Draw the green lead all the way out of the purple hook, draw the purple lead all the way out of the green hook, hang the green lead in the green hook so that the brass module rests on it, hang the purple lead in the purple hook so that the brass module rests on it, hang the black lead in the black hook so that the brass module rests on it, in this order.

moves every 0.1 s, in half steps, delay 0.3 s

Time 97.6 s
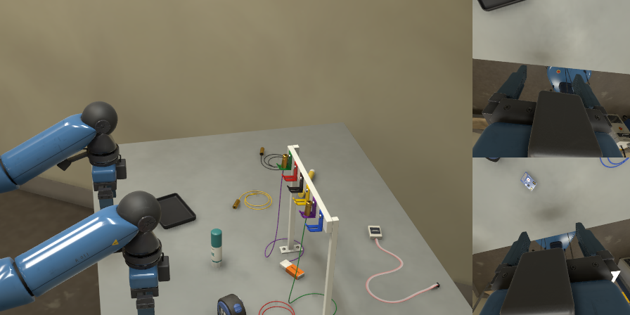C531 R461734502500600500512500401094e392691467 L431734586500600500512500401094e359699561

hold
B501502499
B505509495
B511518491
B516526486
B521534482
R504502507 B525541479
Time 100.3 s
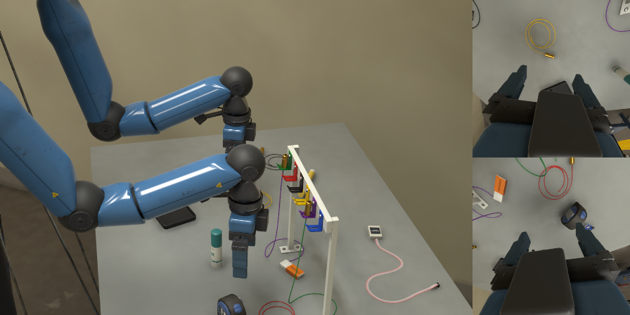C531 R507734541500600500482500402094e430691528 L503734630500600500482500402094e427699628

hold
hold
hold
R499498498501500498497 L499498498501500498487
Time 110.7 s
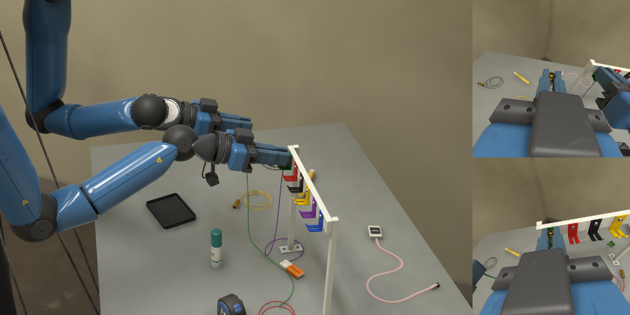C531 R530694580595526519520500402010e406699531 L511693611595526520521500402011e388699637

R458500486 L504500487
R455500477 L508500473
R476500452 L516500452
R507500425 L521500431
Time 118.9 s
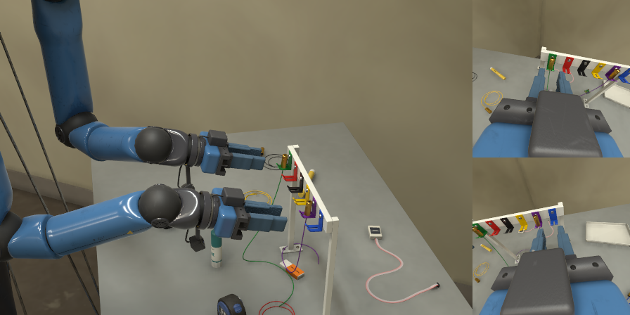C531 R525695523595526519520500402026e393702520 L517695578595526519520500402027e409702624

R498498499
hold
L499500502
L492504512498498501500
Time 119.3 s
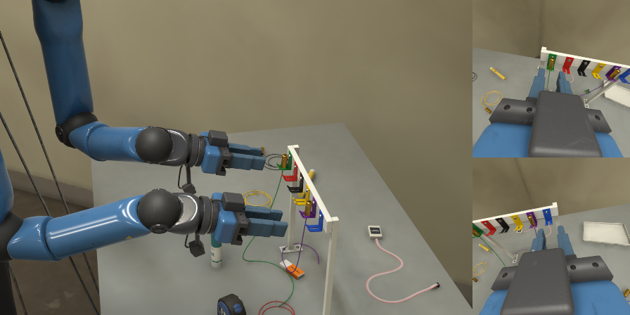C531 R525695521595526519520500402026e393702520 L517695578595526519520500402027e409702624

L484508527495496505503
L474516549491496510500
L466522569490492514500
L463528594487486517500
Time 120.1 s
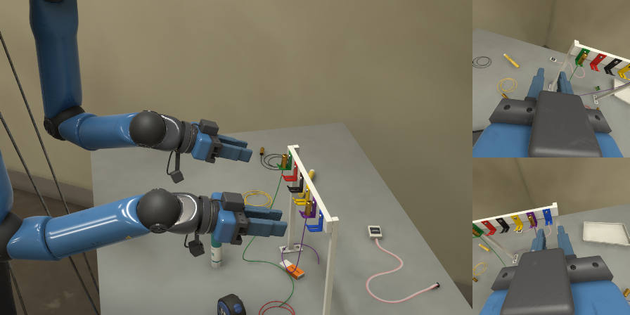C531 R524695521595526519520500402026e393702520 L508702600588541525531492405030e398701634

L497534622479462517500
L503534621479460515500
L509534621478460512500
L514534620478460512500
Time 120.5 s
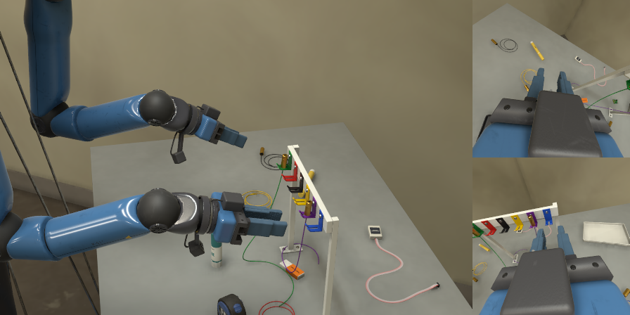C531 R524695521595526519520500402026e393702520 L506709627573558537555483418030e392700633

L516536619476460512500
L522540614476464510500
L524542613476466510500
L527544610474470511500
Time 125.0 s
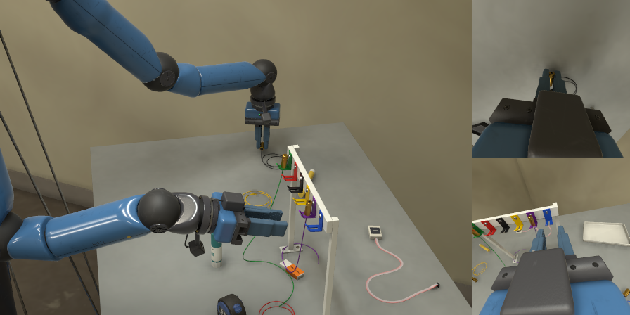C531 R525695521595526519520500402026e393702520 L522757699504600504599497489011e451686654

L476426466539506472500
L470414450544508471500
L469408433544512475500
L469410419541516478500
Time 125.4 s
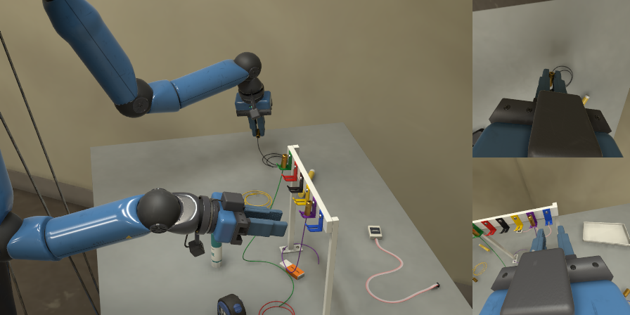C531 R525695521595526519520500402026e393702520 L518743695521594526597483484011e433697640

L471418404536520481500
L474426395534522483500
L479436390532526484500
L483444385529532487500
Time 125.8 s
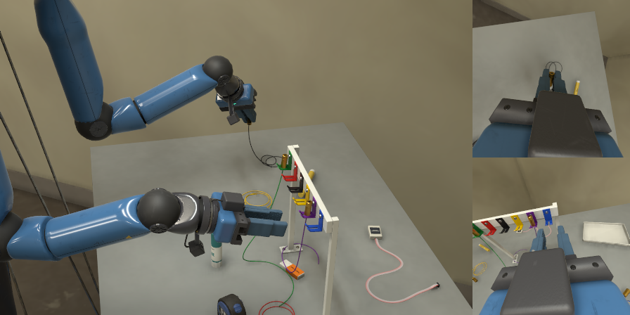C531 R524695521595526519520500402026e393702520 L511723679541576550590473467011e411702628

L487448378527536487500
L490454374525538486500
L495460370523538486500
L498464366523538486500
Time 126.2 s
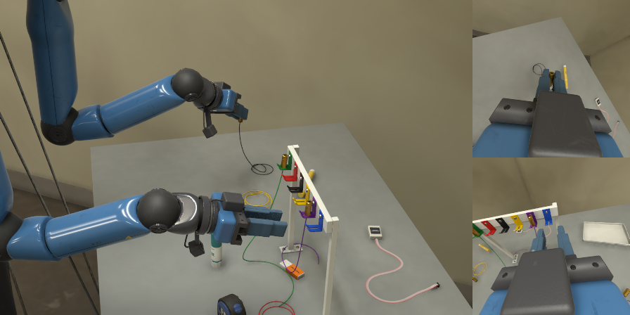C531 R525695521595526519520500402026e393702520 L507710654560559555578474443011e395701629

L503470366523538486500
L508474363521538483500
L514478363519536483500
L518482364517532484500
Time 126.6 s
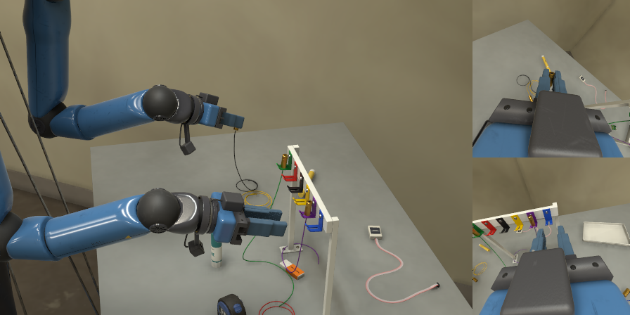C531 R524695521595526519520500402026e393702520 L505701626579542544556479420011e392700636

L522484363515526483500
L528486363515522483500
L541488368516518486500
L552492375515514490500
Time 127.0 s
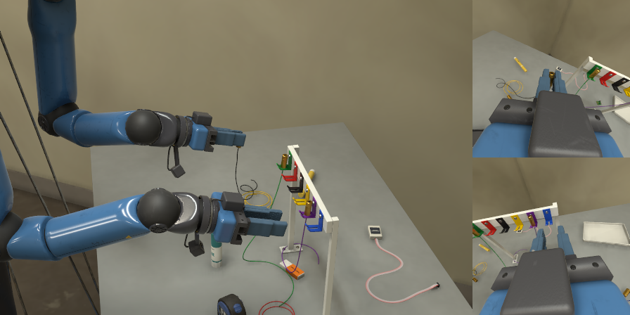C531 R524695521595526519520500402026e393702520 L508696596592526529533486407011e401701633

L555496393513508491500
L553496415510504494500
L543496442509502498500
L529498463506502500500
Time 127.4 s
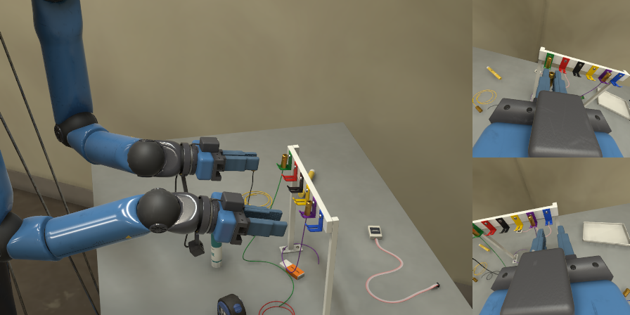C531 R524695521595526519520500402026e393702520 L517694569597514521522495403011e414701617

L514500479502500499500
L504498493501500498500
hold
hold
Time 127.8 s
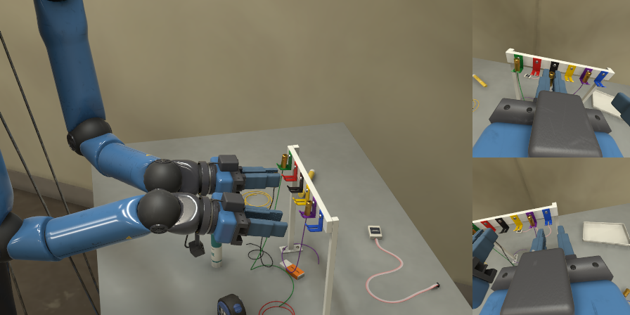C531 R525695521595526519520500402026e393702520 L525694558597511521521500402011e420699608

hold
hold
L510500501
L518498503
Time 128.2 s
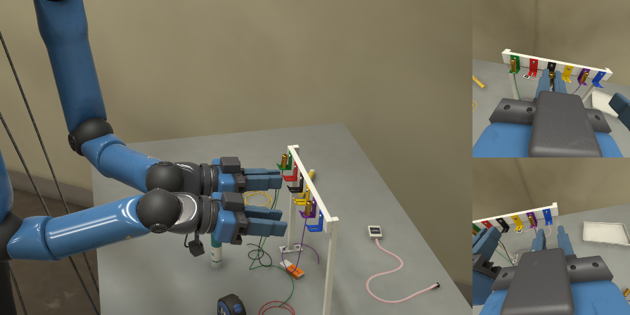C531 R524695521595526519520500402026e393702520 L525694557597510521521500402011e420699608

L522498504500502500500
L522498504
L522498504
L520498504
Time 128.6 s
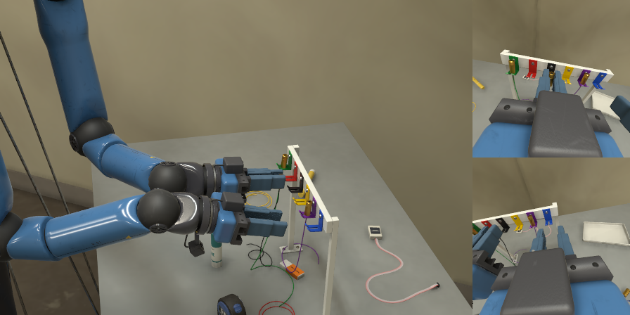C531 R524695521595526519520500402026e393702520 L528694558597511521521500402011e422698608

L517500505
L515502504
L510506501
L504508501
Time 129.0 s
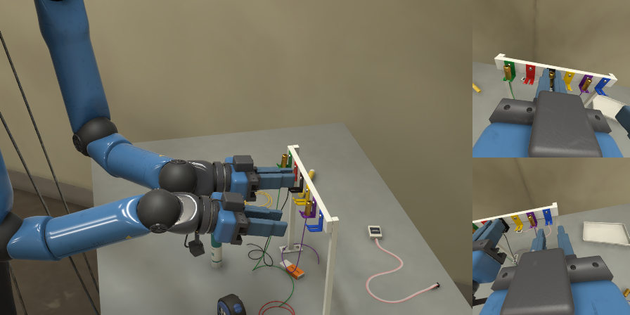C531 R525695521595526519520500402026e393702520 L533693558597510520520500402011e424698607

L500510500
L500510500
hold
hold
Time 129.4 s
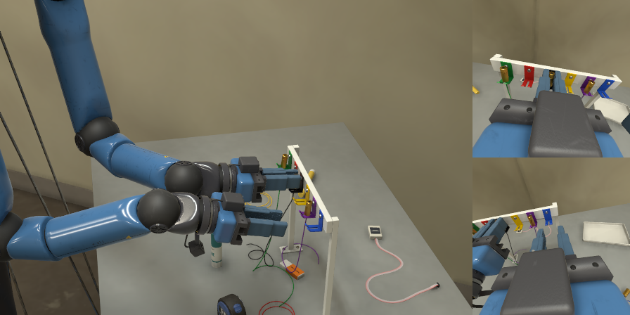C531 R525695521595526519520500402026e393702520 L535695559597510520520500402011e425698607

L499500502500500500515
hold
hold
hold
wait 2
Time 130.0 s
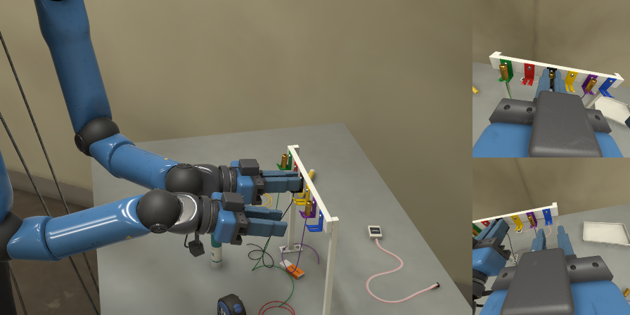C531 R525695521595526519520500402026e393702520 L535696559598510520520500402011e424698607

L496500499
L485498496
L471498494
L451496490
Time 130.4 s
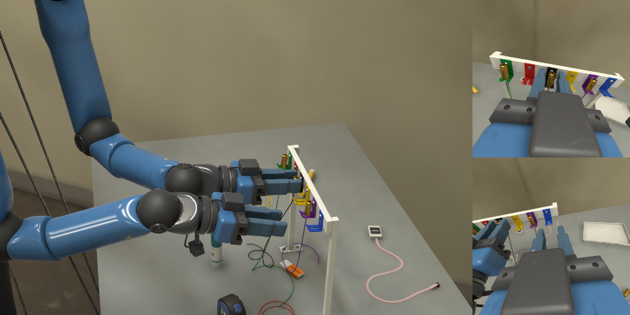C531 R525695521595526519520500402026e393702520 L535696559597510520520500402026e424698607

L437496486
L433496485
L435496486
L449496490
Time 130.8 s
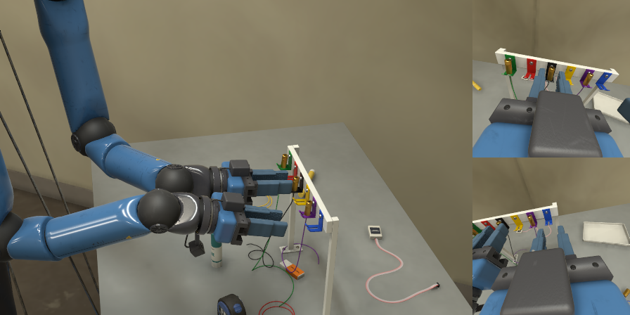C531 R525695521595526519520500402026e393702520 L526696557598510520520500402026e420699609

L467498493
L485498496
hold
L500500500
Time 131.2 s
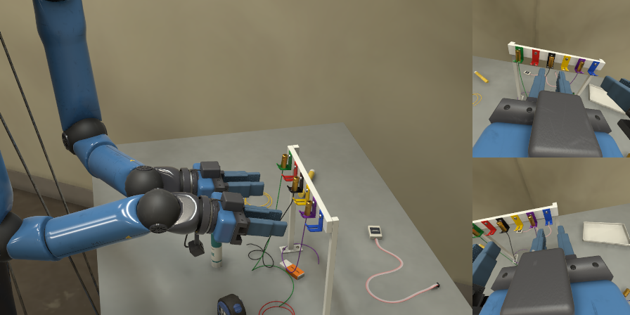C531 R524695521595526519520500402026e393702520 L514695555598510520520500402026e416700611

hold
hold
hold
hold
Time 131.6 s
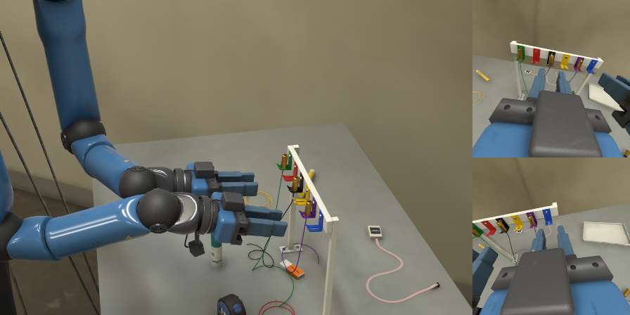C531 R525695521595526519520500402026e393702520 L513695554597510520520500402026e416700611

hold
hold
hold
hold
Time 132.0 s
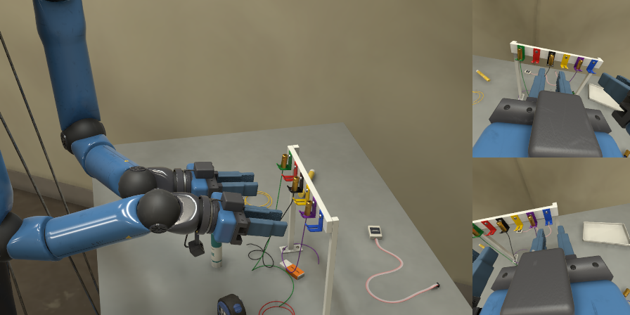C531 R524695521595526519520500402026e393702520 L513695554597510520520500402026e416700611

hold
hold
hold
hold
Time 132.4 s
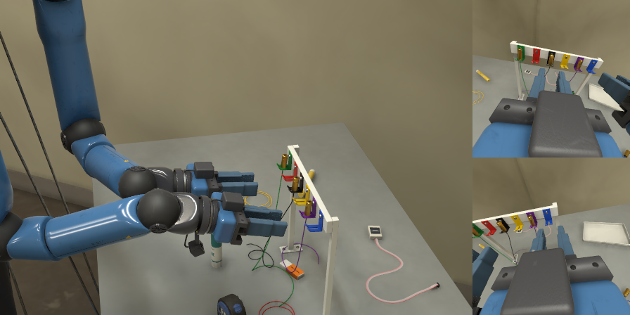C531 R525695521595526519520500402026e393702520 L513695554597510520520500402026e416700611

done
